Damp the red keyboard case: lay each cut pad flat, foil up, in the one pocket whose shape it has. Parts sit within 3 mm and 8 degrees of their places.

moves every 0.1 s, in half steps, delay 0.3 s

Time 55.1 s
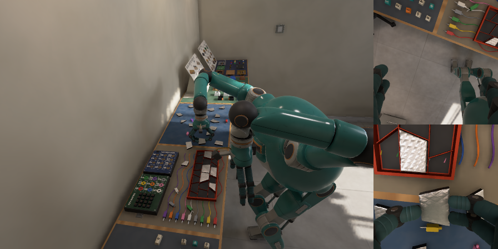C531 R510680497498600501400498506032t500474630i512523630m488523631e517612567 L533629376501600499491501600126t500575645i512426647m488426647e603587357

R506522450498508499500
R502514481
hold
R500500500
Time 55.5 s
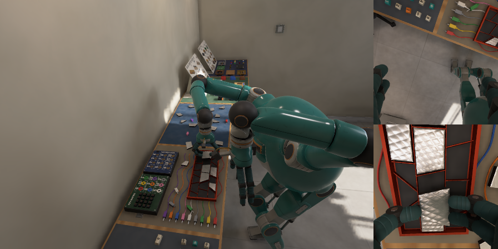C531 R512685474498600501401498515032t500474630i512523630m488523631e510614547 L533629376501600500491501600126t500575645i512426647m488426647e603587357

hold
hold
R502508501
R503516499
R503520499
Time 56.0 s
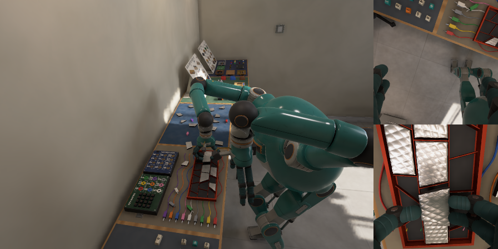C531 R513686473498600500401498516032t500474630i512523630m488523631e510615547 L533629376501600500491500600126t500575645i512426647m488426647e603587357

R500518500t500503498i500498499m500498499
Rt500501500i500499500m500499500
R500504500t500499500i500501500m500501500
Rt500498500i500502500m500502500
